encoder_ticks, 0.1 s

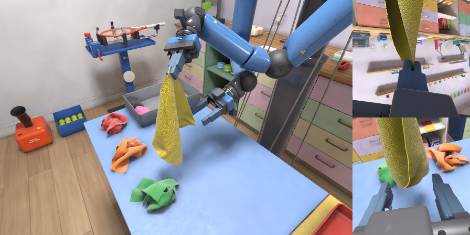R joints -48 -10 104 -63 -57 72, 485 -15 184, 94 -8 -34, -8 -100 0, 62. L joints -46 28 94 -63 -96 -137, 587 -20 375, 73 52 -44, -47 85 23, 2. Torso joints 777. Base. Camera 850 402 607, -42 -66 -62, -83 56 -3
1502,1935,3226,1330,1401,2863,62,1528,2364,3117,1328,953,488,2,777,0,0,2048

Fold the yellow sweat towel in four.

1523,1946,3206,1333,1425,2861,59,1528,2364,3117,1328,953,487,0,777,0,0,2048
